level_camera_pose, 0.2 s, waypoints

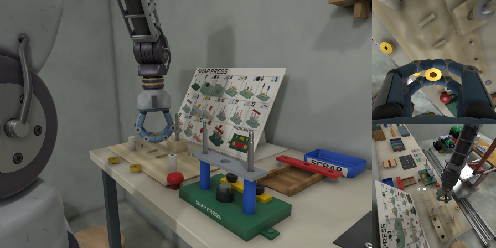R -90 214 725, 0 100 0, 99 0 14, 0, tips 18 -7 129, 18 3 129, -18 5 129, -18 -6 130. Camera 1104, -1 22 97, 100 2 0
R477554431500600500599500514000t500500500i500500500m500500500r500500500

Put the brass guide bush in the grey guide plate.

R481543425500600500599500514000t500507496i500489493m500488492r500514491
